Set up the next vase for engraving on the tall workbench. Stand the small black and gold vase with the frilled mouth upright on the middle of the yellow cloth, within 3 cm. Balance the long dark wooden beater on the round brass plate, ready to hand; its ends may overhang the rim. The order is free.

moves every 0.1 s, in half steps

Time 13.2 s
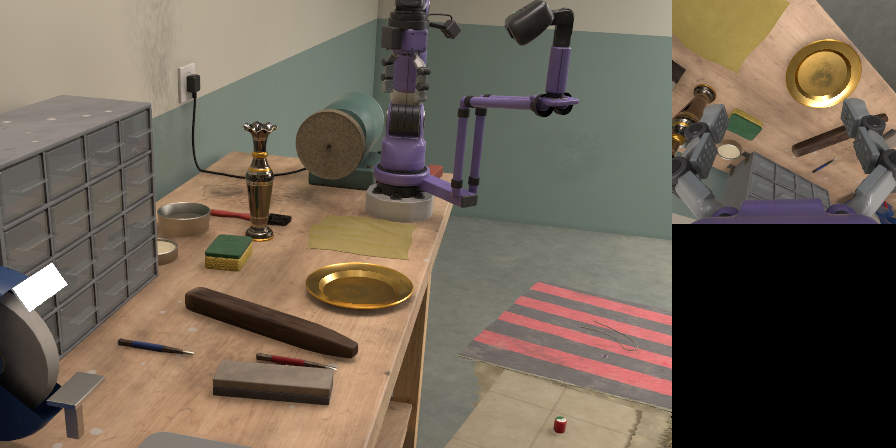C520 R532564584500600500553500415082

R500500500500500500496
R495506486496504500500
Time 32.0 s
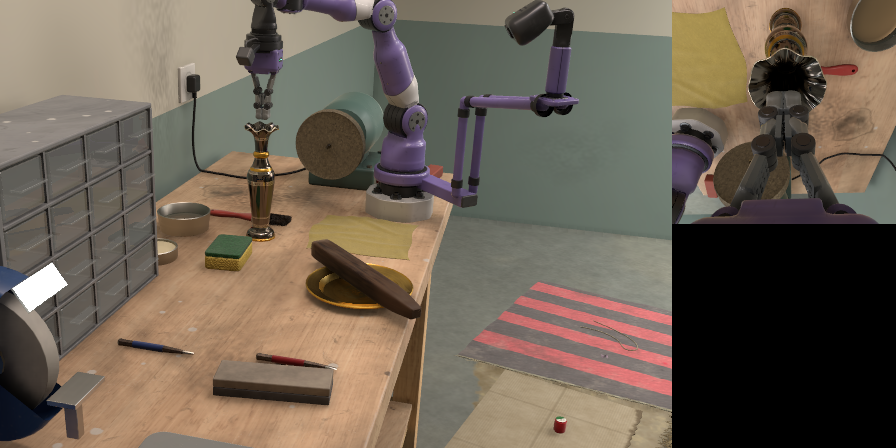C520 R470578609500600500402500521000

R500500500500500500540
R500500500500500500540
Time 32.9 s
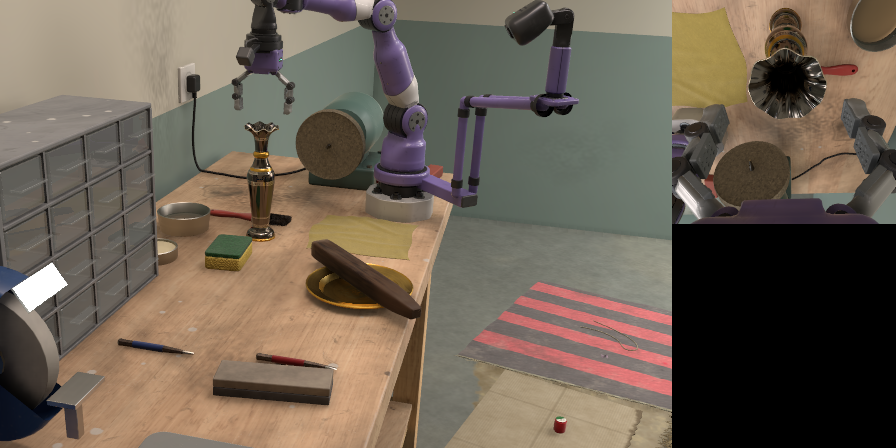C520 R470578609500600500402500521082

R498526500
R498536500
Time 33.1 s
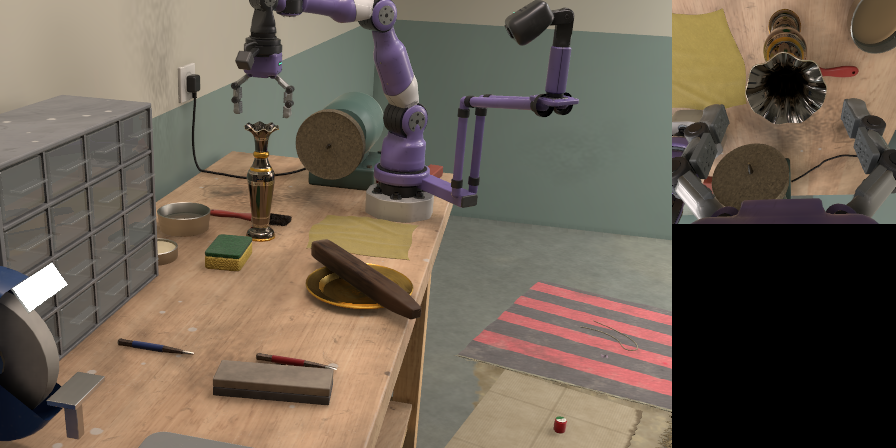C520 R469581609500600500402500521082

R498538500
R498530500
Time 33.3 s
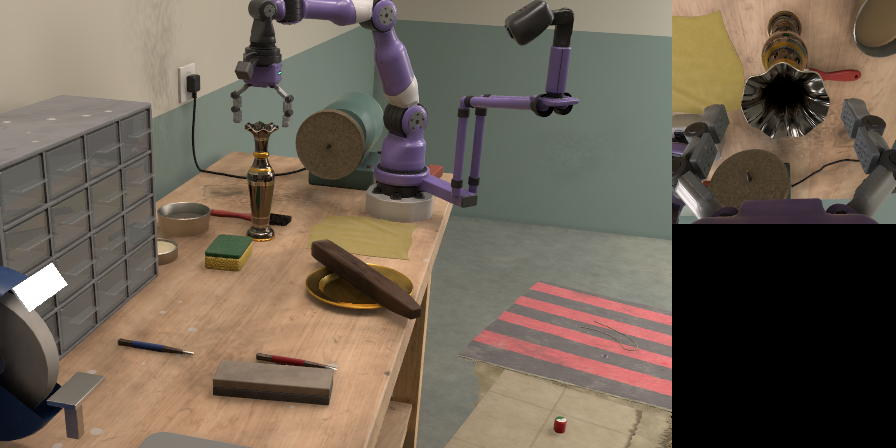C520 R469585609500600500402500521082

hold
hold
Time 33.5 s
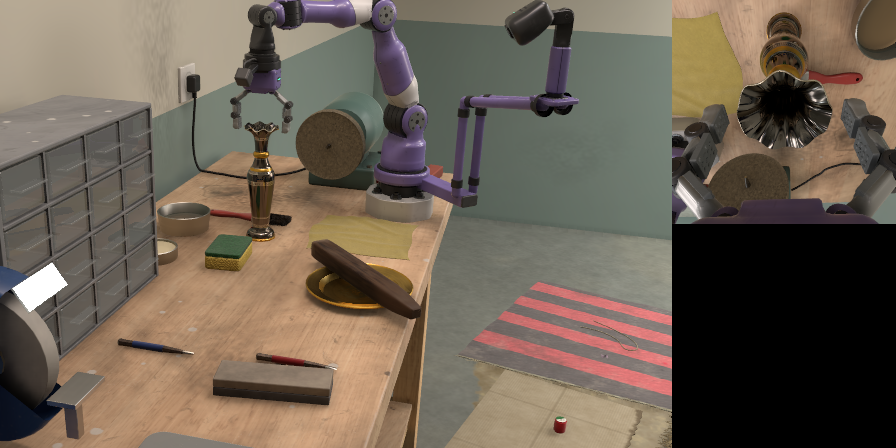C520 R469587609500600500402500521082

R500500500500500500460
R500500500500500500460
R500500500500500500460
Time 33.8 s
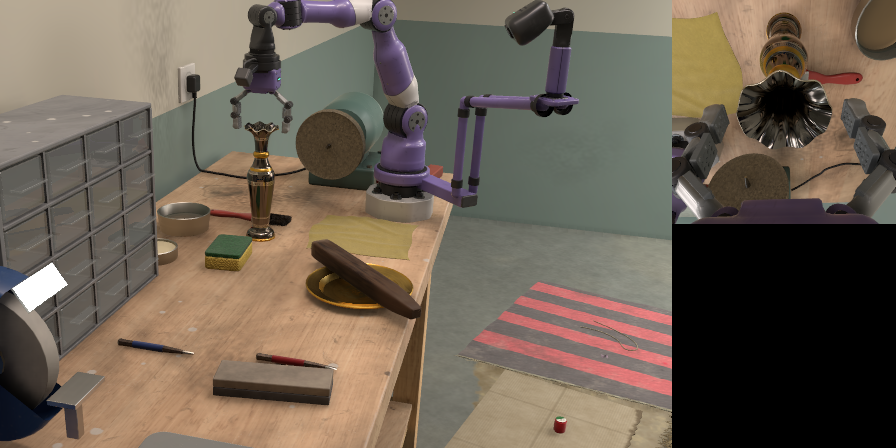C520 R469587609500600500402500521082

hold
R500500500500500500460
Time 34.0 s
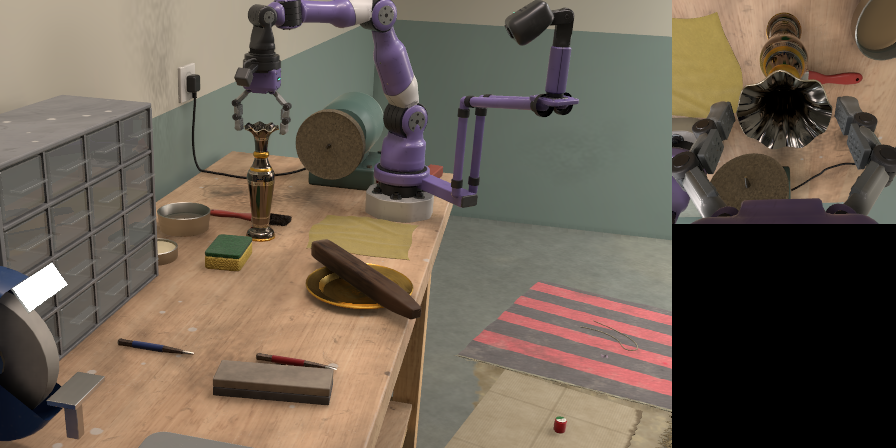C520 R469587609500600500402500521067

R500500500500500500460
R500502500500500500490
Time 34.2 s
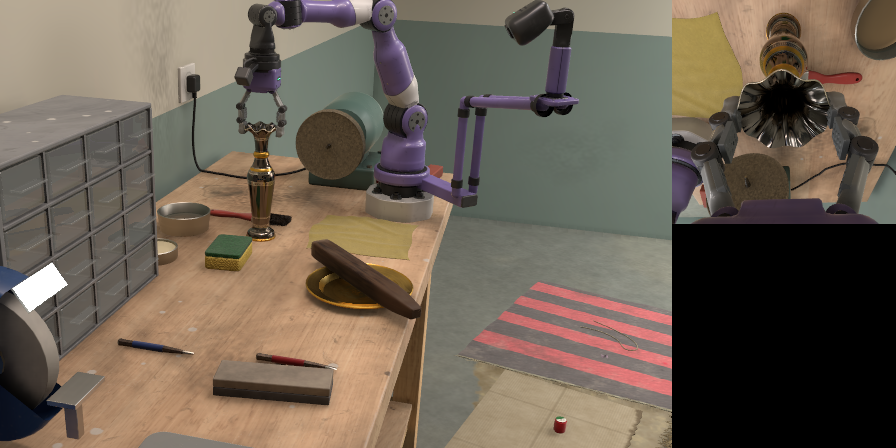C520 R469587609500600500402500521059

R500502500500500500490
R500502500500500500490
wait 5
R502484500
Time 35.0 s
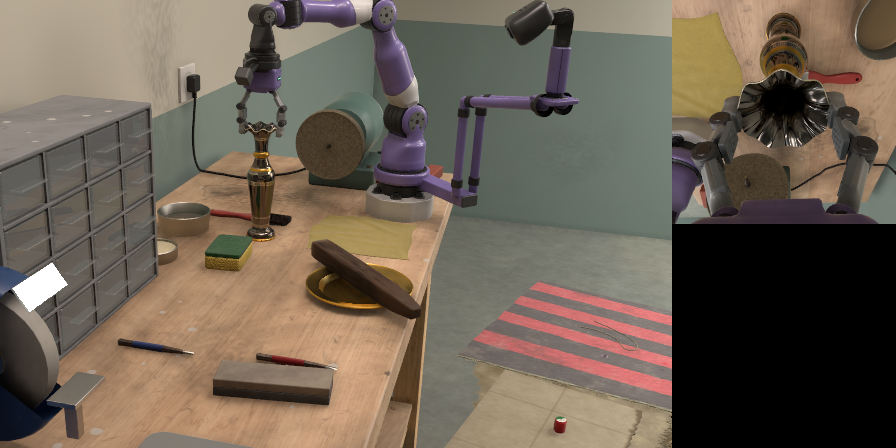C520 R469587609500600500402500521059

R506466500
R506458500
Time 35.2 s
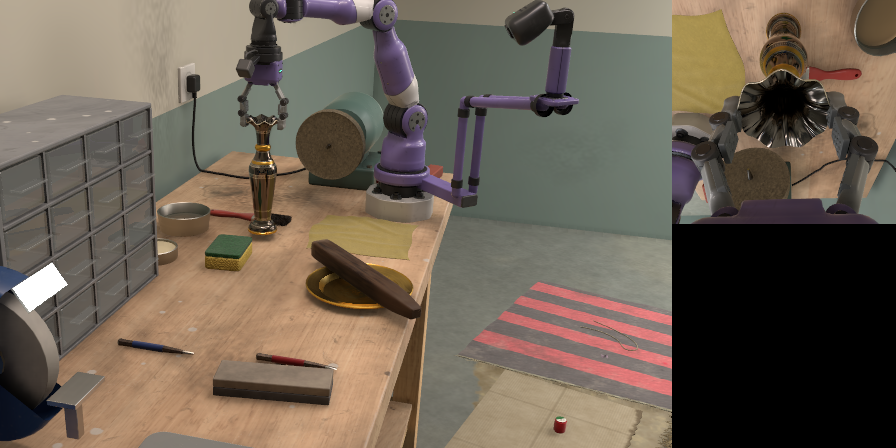C520 R470582609500600500402500521059

R504462500
R502476500
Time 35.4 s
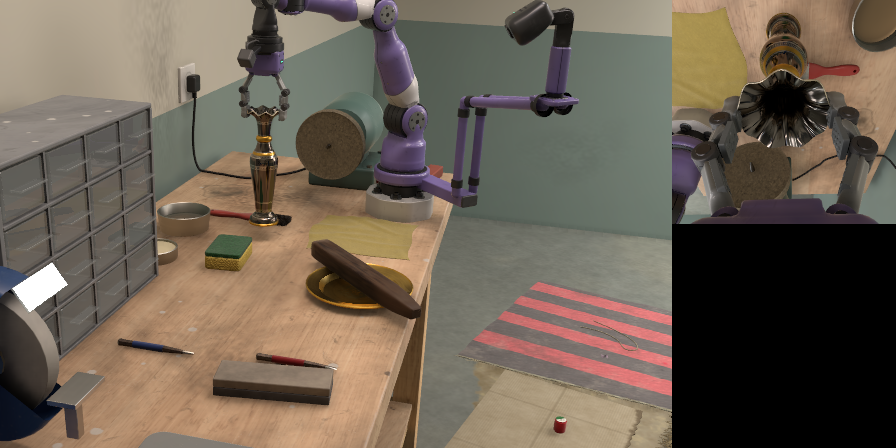C520 R470578609500600500402500521059

hold
hold
hold
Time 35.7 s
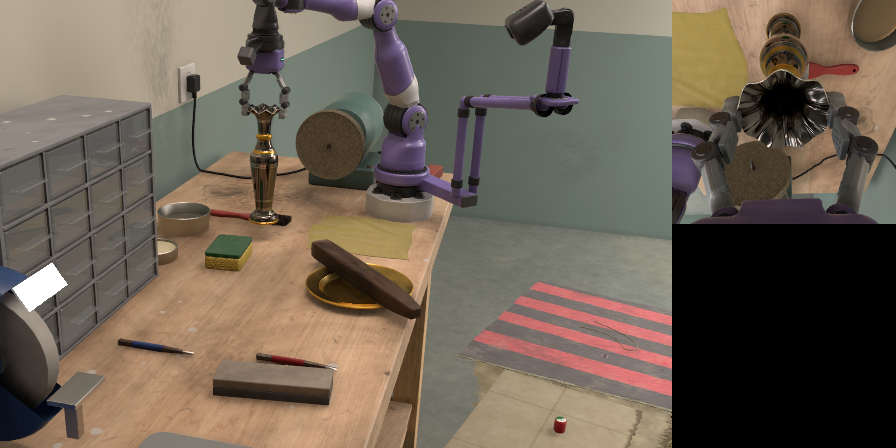C520 R470578609500600500402500521059

R520500497500498500500
R542498494500496500500
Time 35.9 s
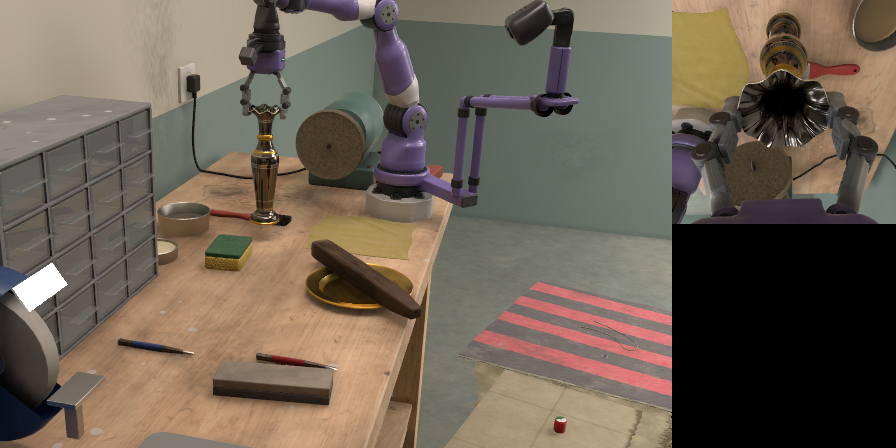C520 R472578609500600500402500520059

R564496491500494500500
R581496489500494500500
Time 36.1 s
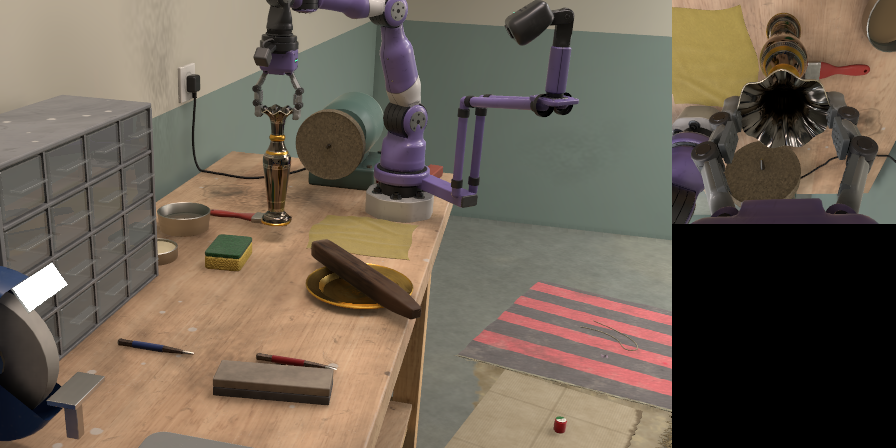C520 R479578608499600499402499518059

R594498494502492498500
R602498502502490498500
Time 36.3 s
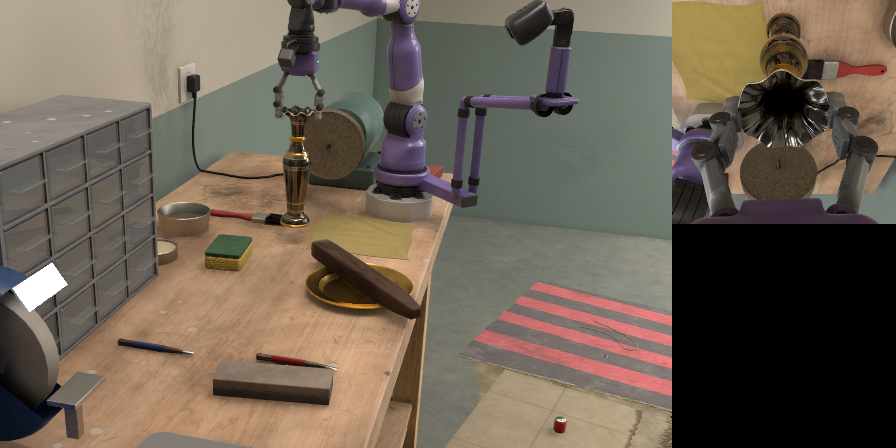C520 R489578607499600500401499516059

R604500513500490498500
R601500522500490498500
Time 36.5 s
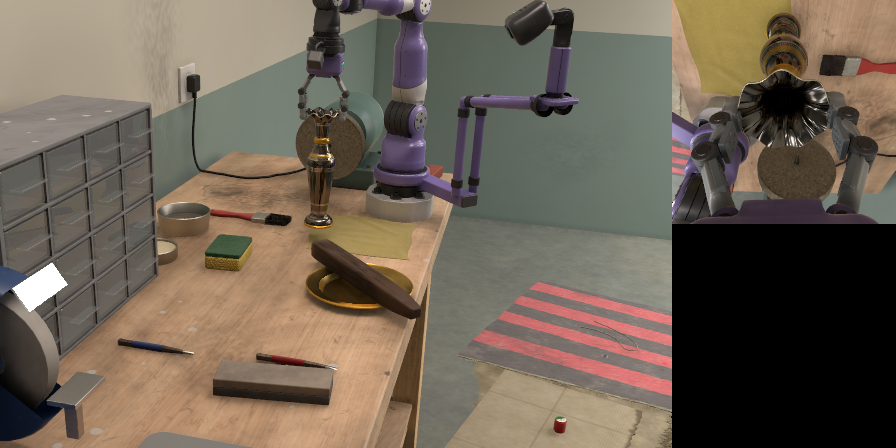C520 R500579608499600500401499512059

R595502530500492498500
R585506532500492498500
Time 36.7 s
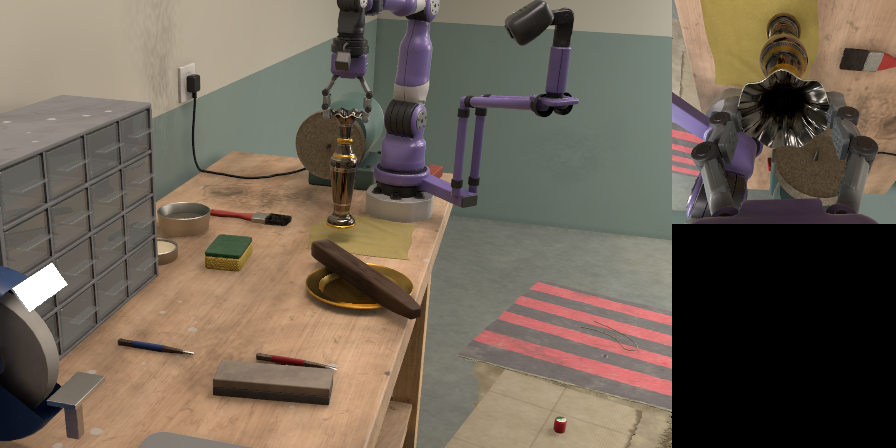C520 R511579611499600499400499508059

R557520525502494498500
R529534513
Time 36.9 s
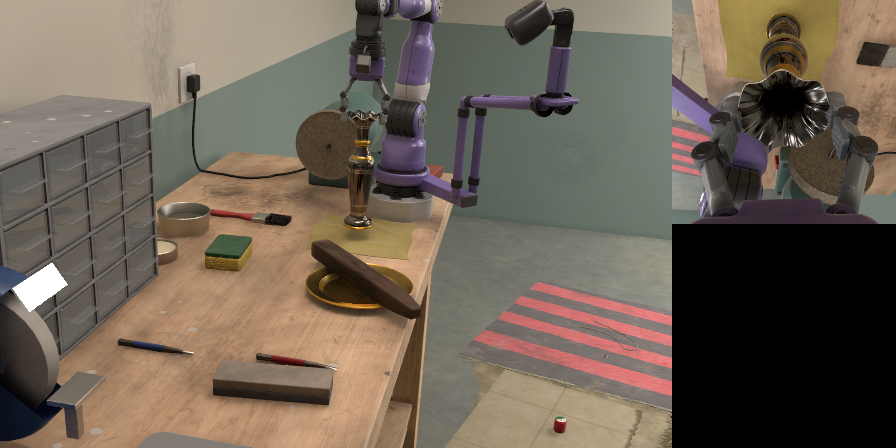C520 R518581614499600500400499506059

R512532505
R502522502
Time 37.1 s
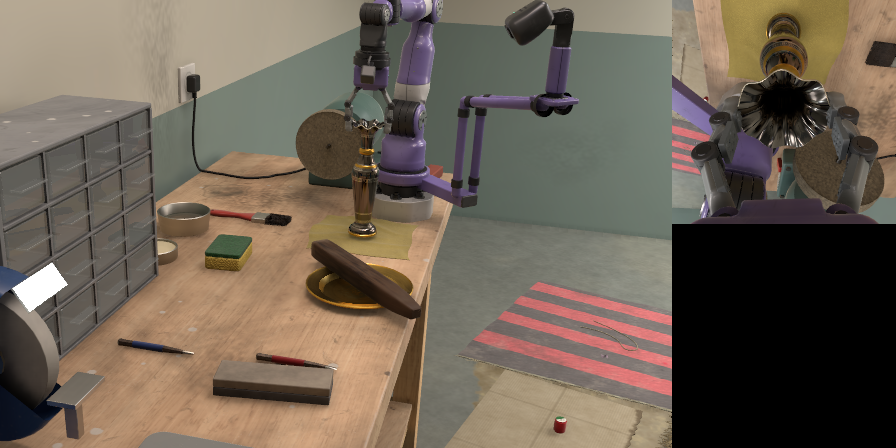C520 R519585615500600500400500506059

R498512500
R500502500
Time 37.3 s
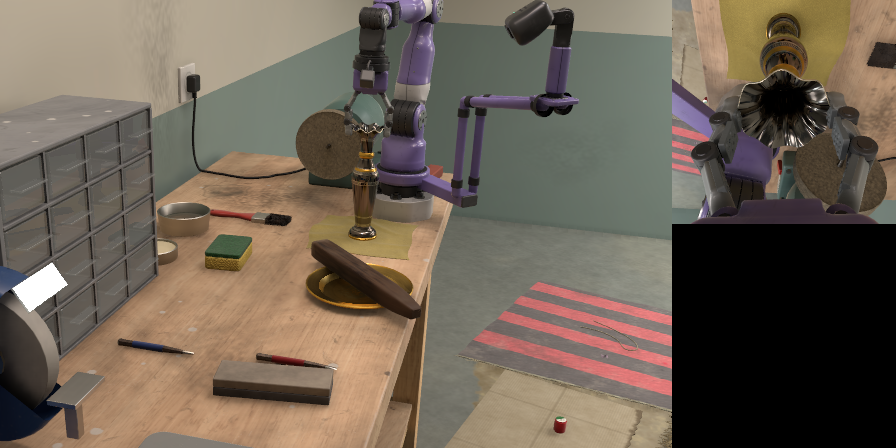C520 R519587615500600500400500506059

hold
R500502500
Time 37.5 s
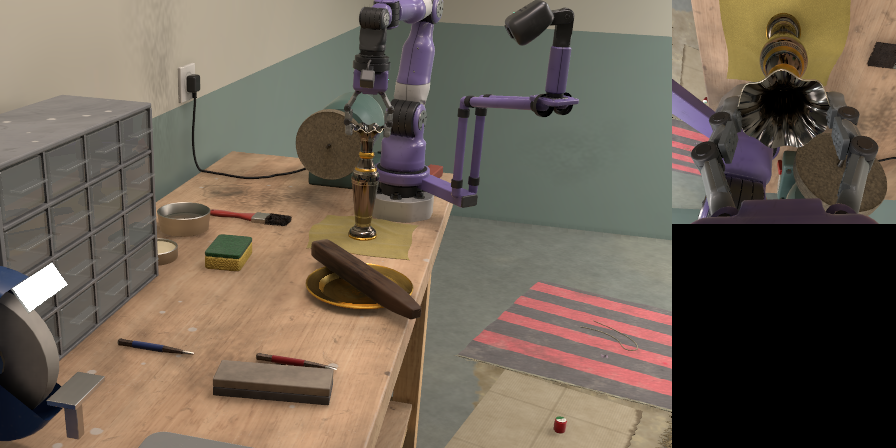C520 R519587615500600500400500506059

R500502500500500500523
hold
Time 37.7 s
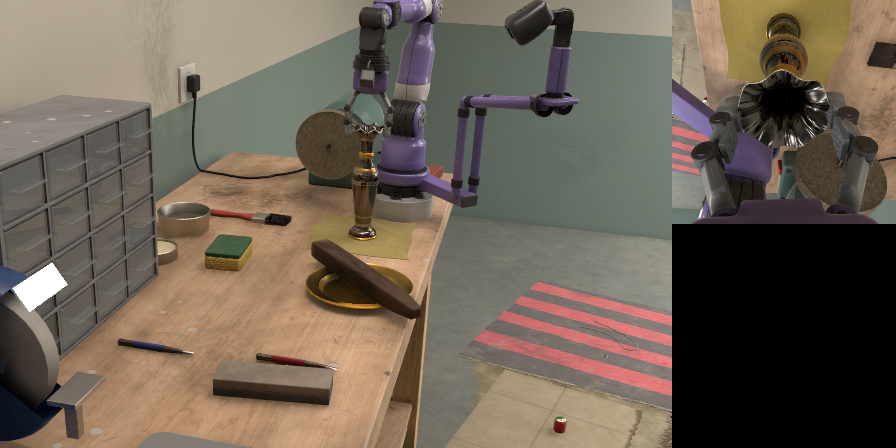C520 R519587615500600500400500506059

hold
hold
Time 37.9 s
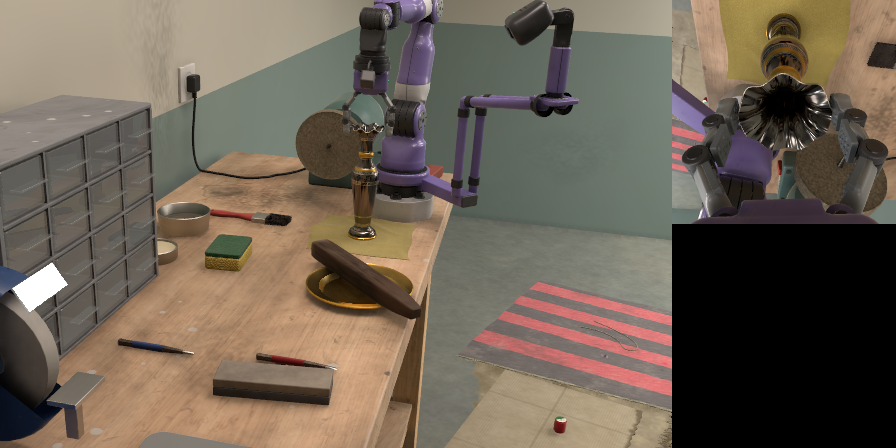C520 R519587615500600500400500506075

hold
hold
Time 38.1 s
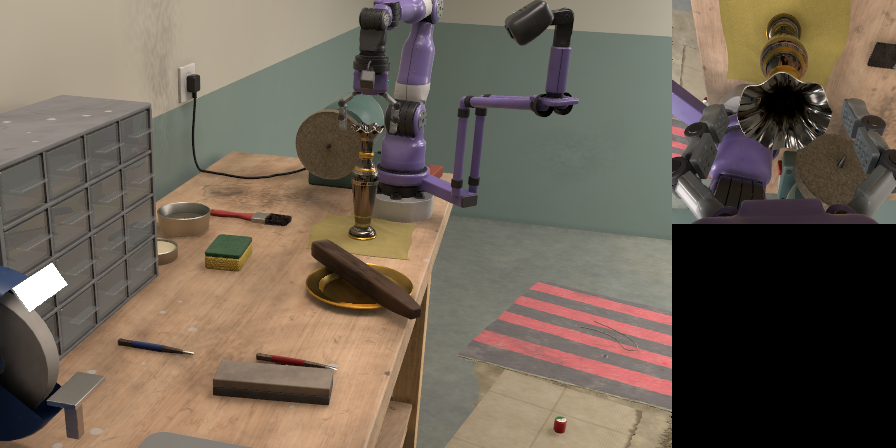C520 R519587615500600500400500506082

R500496500
R500476500
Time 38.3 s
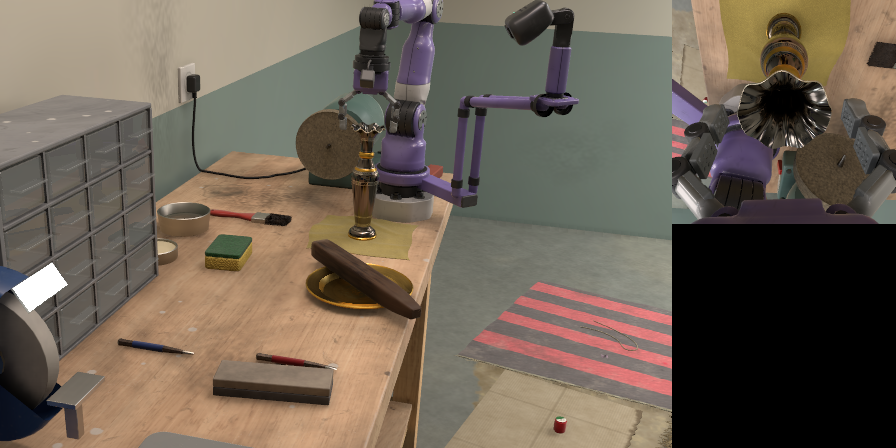C520 R519586615500600500400500506082

R500450500
R500424500
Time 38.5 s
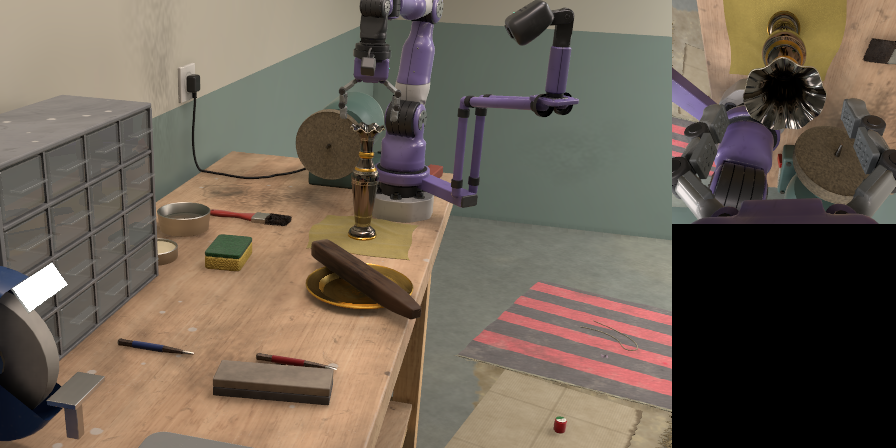C520 R519579615500600500400500506082

R500410498
R500420500
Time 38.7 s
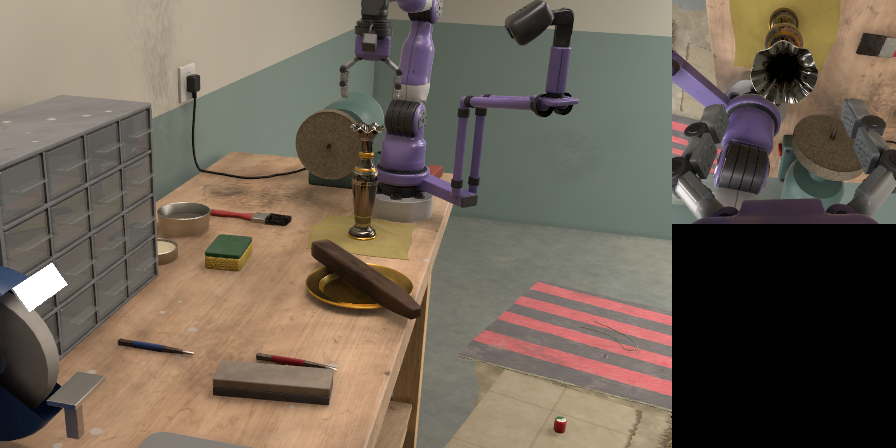C520 R519569615500600500400500506082

R500442500
R500470500
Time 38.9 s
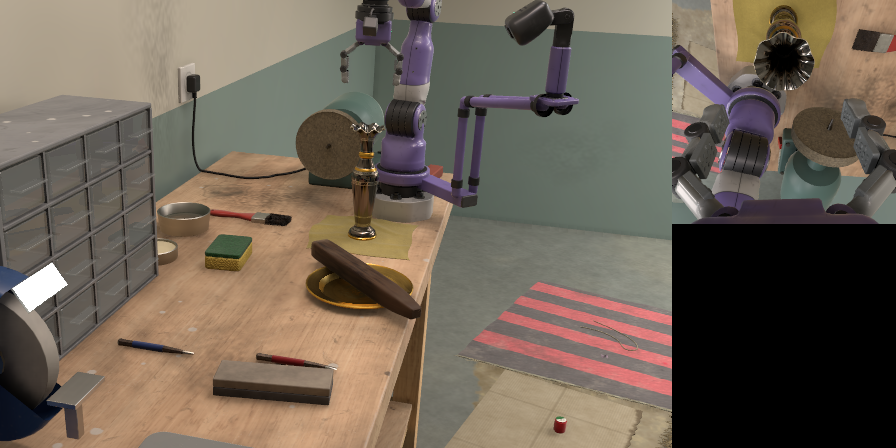C520 R519564615500600500400500506082

hold
hold
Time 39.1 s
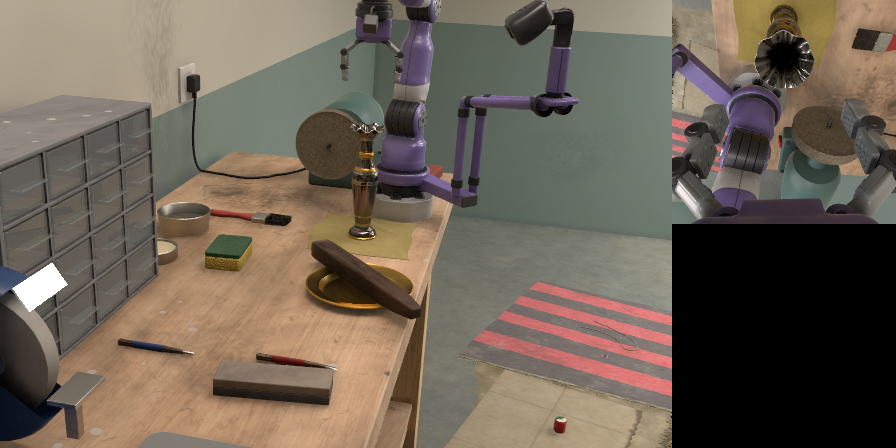C520 R519563615500600500400500506082

hold
hold
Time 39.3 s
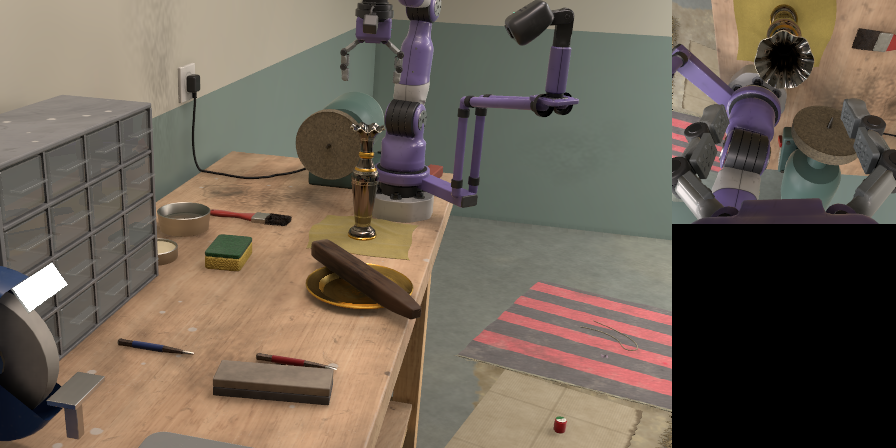C520 R519563615500600500400500506082

hold
hold
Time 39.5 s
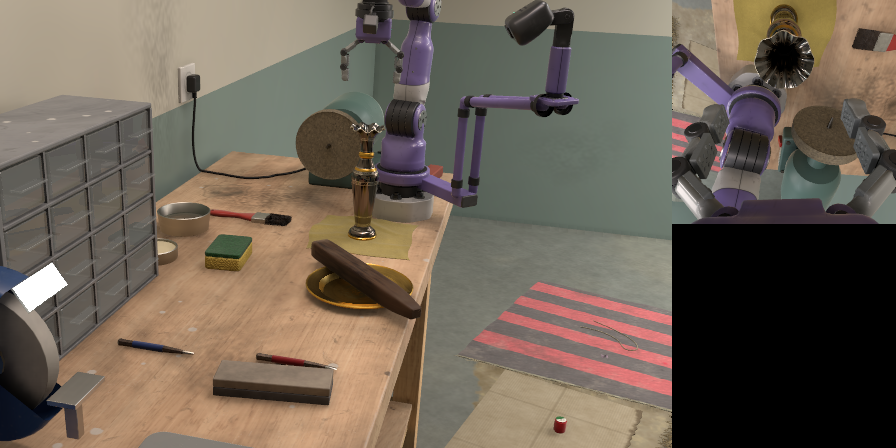C520 R519563615500600500400500506082

hold
hold
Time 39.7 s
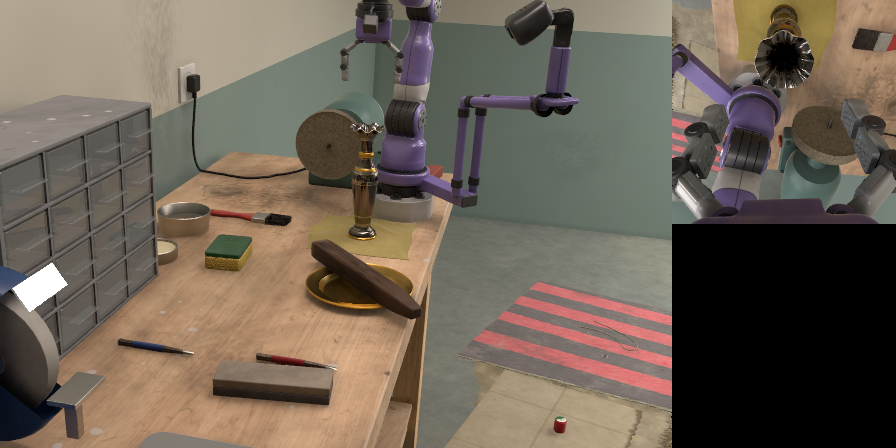C520 R519563615500600500400500506082

done
